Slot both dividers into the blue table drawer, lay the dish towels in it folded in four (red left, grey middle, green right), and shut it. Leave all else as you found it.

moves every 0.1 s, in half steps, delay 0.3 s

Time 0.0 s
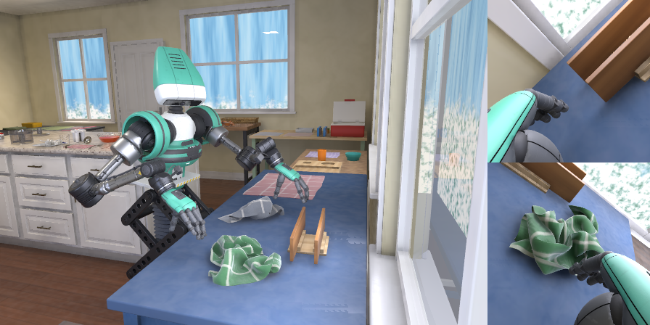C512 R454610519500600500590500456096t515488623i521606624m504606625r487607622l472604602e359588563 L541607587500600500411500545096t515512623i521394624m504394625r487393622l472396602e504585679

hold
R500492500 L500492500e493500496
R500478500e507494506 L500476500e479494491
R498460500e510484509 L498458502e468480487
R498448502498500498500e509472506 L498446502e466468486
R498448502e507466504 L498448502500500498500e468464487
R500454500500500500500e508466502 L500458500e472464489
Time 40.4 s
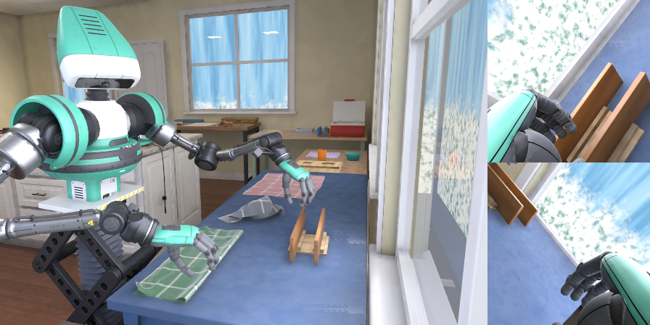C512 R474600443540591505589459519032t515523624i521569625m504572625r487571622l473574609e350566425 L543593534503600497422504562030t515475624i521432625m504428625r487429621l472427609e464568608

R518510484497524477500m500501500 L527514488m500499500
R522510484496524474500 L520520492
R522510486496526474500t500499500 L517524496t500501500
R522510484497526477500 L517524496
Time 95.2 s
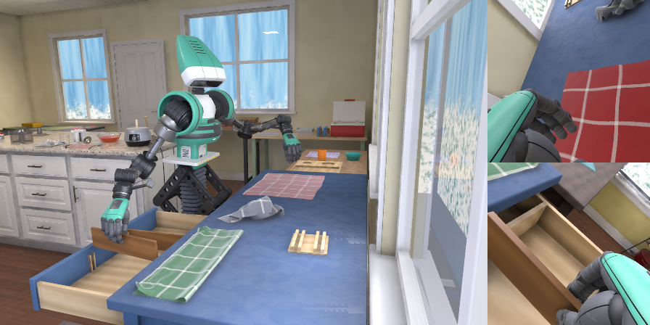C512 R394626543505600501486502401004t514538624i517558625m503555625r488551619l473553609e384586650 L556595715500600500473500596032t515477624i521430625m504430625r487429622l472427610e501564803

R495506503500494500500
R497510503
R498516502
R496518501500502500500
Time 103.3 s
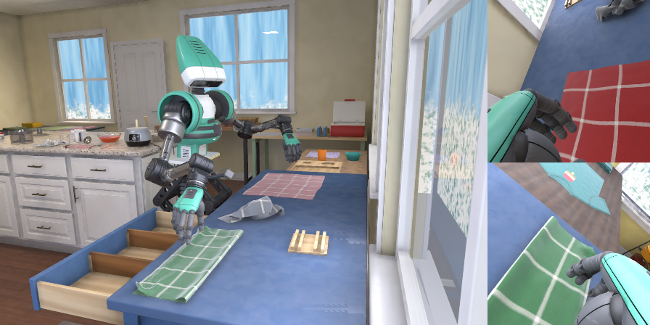C512 R461608510500600498470498405093t515492624i523601626m505600626r489550602l476559606e416581599 L556595715500600500473500596032t515477624i521430625m504430625r487429622l472427610e501564803

Rr500501495l501500495
Rr500501496l501499497
Rr500500498
Rr500500499l500500499
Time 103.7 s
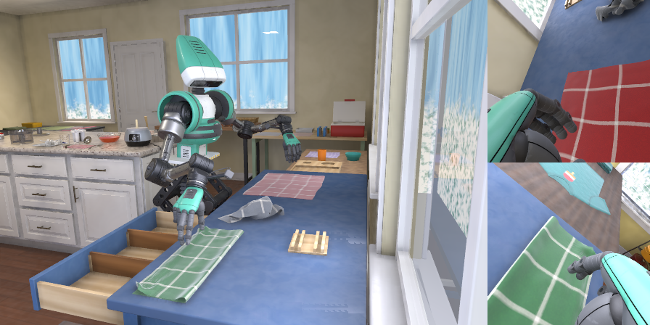C512 R461608510500600498470498405096t515488623i524606624m506606625r490539570l478539563e416581599 L556595715500600500473500596032t515477624i521430625m504430625r487429622l472427610e501564803

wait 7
Rt500502501i500498501m500498501
R500506500t500511501i500490501m500493500
R502516500t500515501i500485501m500487500
R506526501t500512501m500488500
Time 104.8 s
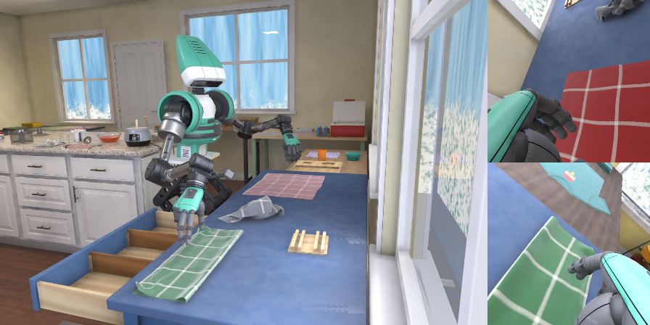C512 R461608510500600498470498405096t515488623i524606624m506606625r490540566l478539559e416581599 L556595715500600500473500596032t515477624i521430625m504430625r487429622l472427610e501564803

R506528501500498500500t501502501i500501500m500499500
R505528503t501514501i500495501m500494500r500500498l500501498
R503528503t500495498i500498500m500497500r501500500l501500500
R505526503t500498499
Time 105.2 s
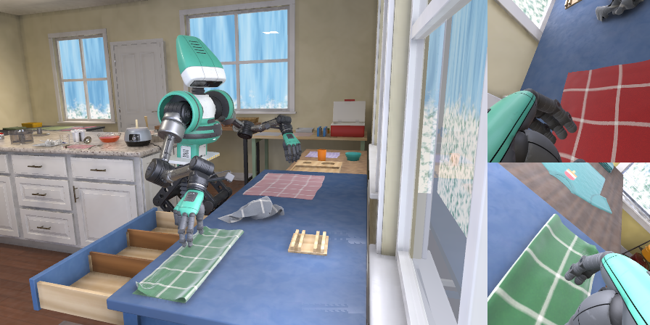C512 R461612510500600498470498405078t514500625i524592625m506595625r490540566l478539559e416582600 L556595715500600500473500596032t515477624i521430625m504430625r487429622l472427610e501564803

R506526501t500495498m500499500r500500501
R506526501t500500499l500500501
R503526503500498500500m500499500
R502520502t500514500i500492500m500492499r500500498l500501499
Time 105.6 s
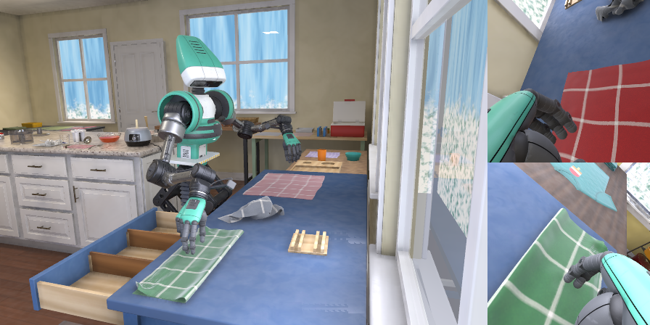C512 R463618511499600499470498404073t515502625i524590626m506591625r491540566l479539559e417583601 L556595715500600500473500596032t515477624i521430625m504430625r487429622l472427610e501564803

R500512500t500501500i500500499m500499500r500501500l500501500
R500506500t500499500i500501500m500502500r500500501l501500500
R500504500r500500501l500500501
Rm500502500
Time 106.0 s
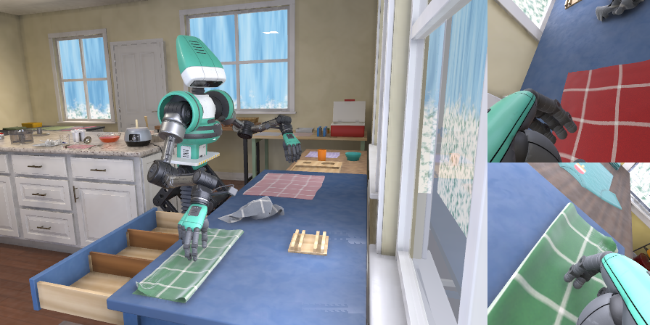C512 R464623511499600499471498404070t515504624i524589625m506589625r490540566l479539560e417584603 L556595715500600500473500596032t515477624i521430625m504430625r487429622l472427610e501564803

R500502500
R500502500
hold
hold
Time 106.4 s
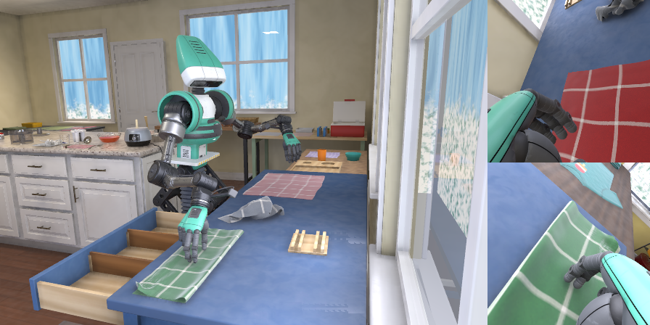C512 R464624511499600498471498404072t515504624i524590625m506590625r490540566l479539560e417585603 L556595715500600500473500596032t515477624i521430625m504430625r487429622l472427610e501564803

R500500500
R500502500
R500504500
R500506500
R500506500
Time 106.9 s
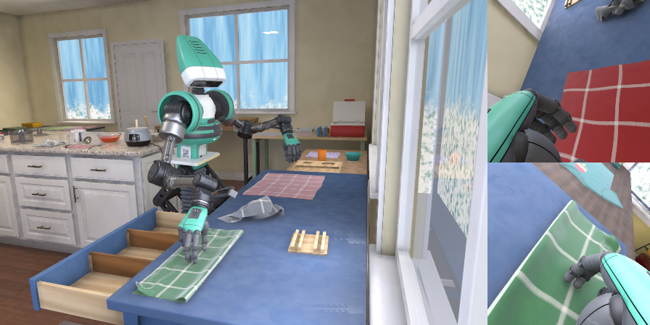C512 R464625511499600498471498404072t515503624i524590625m506590625r490540566l479539560e417585603 L556595715500600500473500596032t515477624i521430625m504430625r487429622l472427610e501564803

R500506500
hold
hold
Rt500503500i500497500m500497500
Rt500505500i500495500m500495500
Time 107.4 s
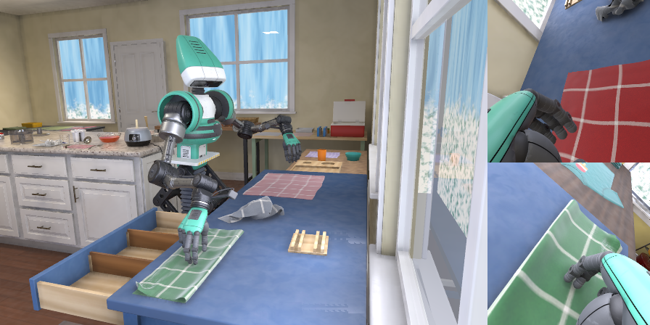C512 R464625511500600499471499404072t515503624i524590625m506590625r490540566l479539560e418585603 L556595715500600500473500596032t515477624i521430625m504430625r487429622l472427610e501564803

R498506502m500495500
Rt501506500i500495500m500495500
R498506500i500495500m500495500
Rt500506500i500495500m500495500
Rt500506500i500495500m500495500
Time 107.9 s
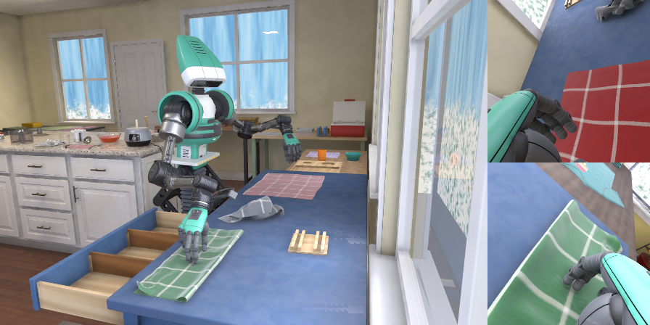C512 R464625511500600499471499404066t515504624i524585625m506586625r490540566l479539560e418585603 L556595715500600500473500596032t515477624i521430625m504430625r487429622l472427610e501564803

Rt500506500i500495500m500495500
Rt500506500i500495500m500495500
Rt500506500i500495500m500495500
Rt501506500i500495500m500495500
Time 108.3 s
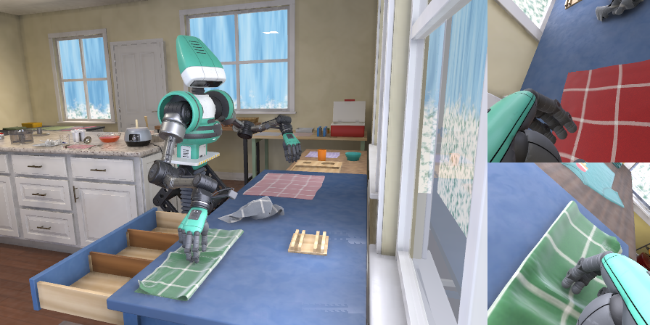C512 R464625511500600499471499404058t515507624i524580625m506581625r490540566l479539560e418585603 L556595715500600500473500596032t515477624i521430625m504430625r487429622l472427610e501564803

Rt501506500i500495500m500495500
Rt501506500i500495500m500495500
Rt500506500i500495500m500495500
Rt500506500i500494500m500495500
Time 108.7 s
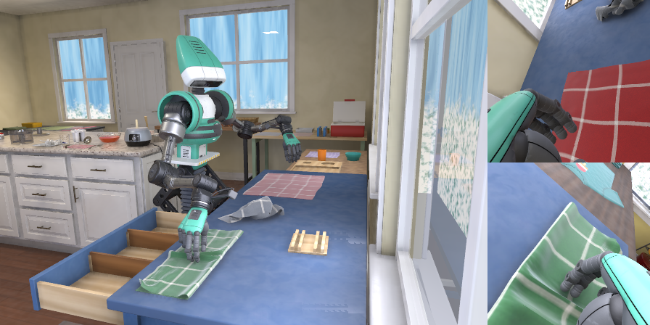C512 R464625511500600499471499404049t514510624i524574626m506575625r490540566l479539560e418585603 L556595715500600500473500596032t515477624i521430625m504430625r487429622l472427610e501564803

Ri500494500m500495500
Rt500506500i500494500m500495500
Ri500494500m500495500
Rt501506500i500494500m500495500
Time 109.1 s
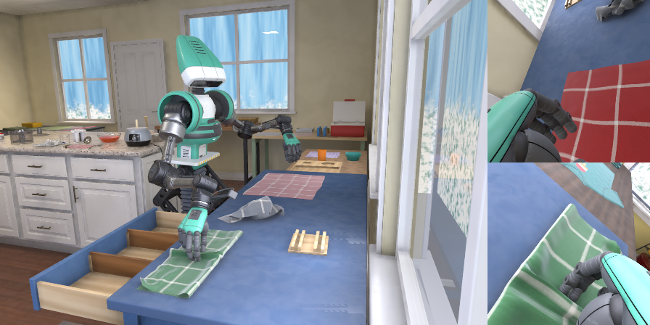C512 R464625511500600499471499404039t515514624i524568626m506569625r490540566l479539560e418585603 L556595715500600500473500596032t515477624i521430625m504430625r487429622l472427610e501564803

Rt501506500i500494499m500495500
Rt501506500i500493499m500495500
Rt500506500i500494500m500495500
Rt500507500i500495500m500495500
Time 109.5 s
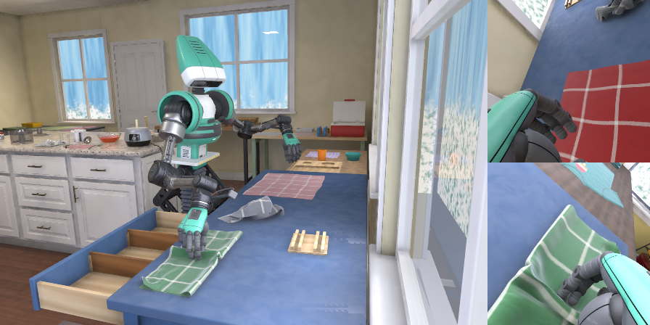C512 R464625511500600498471498404030t515517624i524561626m506563625r490540566l479539560e418585603 L556595715500600500473500596032t515477624i521430625m504430625r487429622l472427610e501564803

Rt500507500i500495500m500495500
Rt500507500i500493500m500495500
Rt500508500m500495500
Rt500508500i499493499m500495500
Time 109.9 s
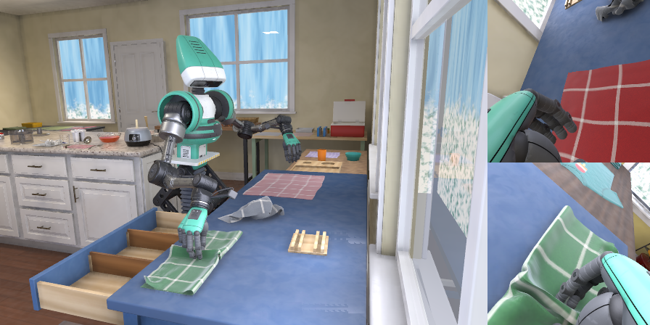C512 R464625511500600498471498404020t515522625i524556626m506557625r490540566l479539560e418585603 L556595715500600500473500596032t515477624i521430625m504430625r487429622l472427610e501564803

Rt501509500m500494500
Rt501509500m500494500
Rt501510498i499497499m499496498l500500499
Rt502520494i498494497m499492495r500500497l500500498
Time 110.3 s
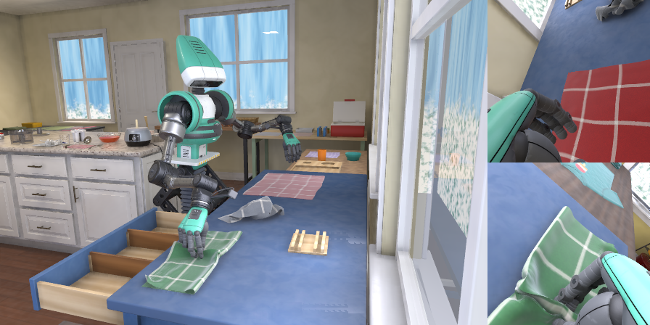C512 R464625511500600498471498404008t514527625i524548625m507552626r490540566l479539560e418585603 L556595715500600500473500596032t515477624i521430625m504430625r487429622l472427610e501564803

Rt503527490i497490495m498488493l501500497
Rt503527491r500500497
Rr500500497l501501497
Ri494491496r500500497
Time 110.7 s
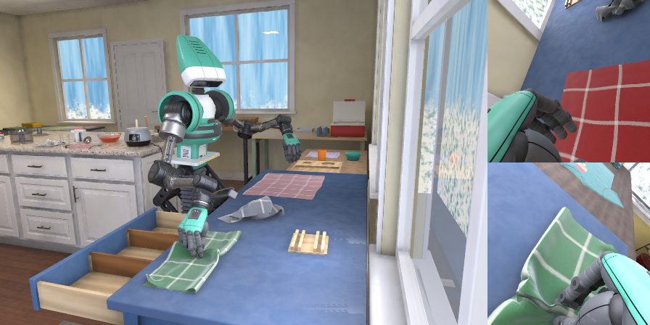C512 R464625511500600498471498404002t514531625i524547625m506549625r490540565l478539559e418585603 L556595715500600500473500596032t515477624i521430625m504430625r487429622l472427610e501564803

Rr500500497l500500498
Rr500500497l500500498
Ri496489495l500500498
R500500498500500500500i497488495r500501497l500501498
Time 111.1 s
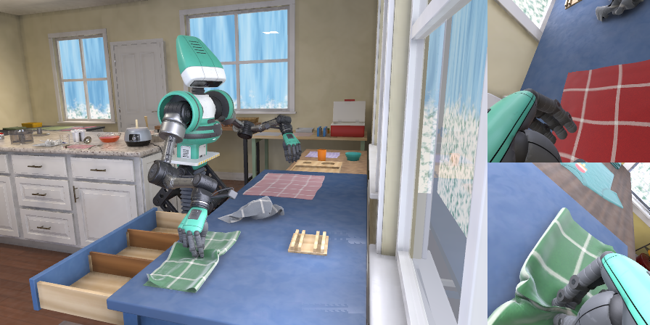C512 R464625511500600498471498404001t515532625i525548625m508549626r490540561l479540555e418585603 L556595715500600500473500596032t515477624i521430625m504430625r487429622l472427610e501564803

R500486500l500501498
R498470502t503525491m497489494l500501498
R498454502r499501499
R500442500
